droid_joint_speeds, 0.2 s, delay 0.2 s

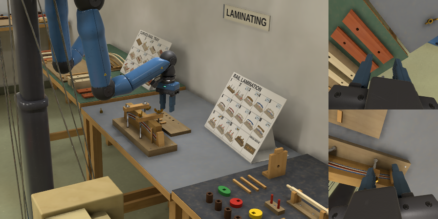R joints -4 1 110 0 -111 -25, 433 -187 161, -1 0 -100, 48 -87 0, 36. L joints 40 -3 121 0 -112 -92, 338 432 196, 8 6 -100, -78 -62 -10, 44. Torso joints 844. Base. Camera -540 -1961 935, 44 82 -36, 88 -47 1

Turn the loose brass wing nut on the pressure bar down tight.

[0.01, -0.27, 0.28, 0.02, -0.01, -0.23, 0.62, 0.01, 0.01, -0.03, 0.00, 0.01, 0.00, 0.53, 0.000, 0.000, 0.000, 0.00]
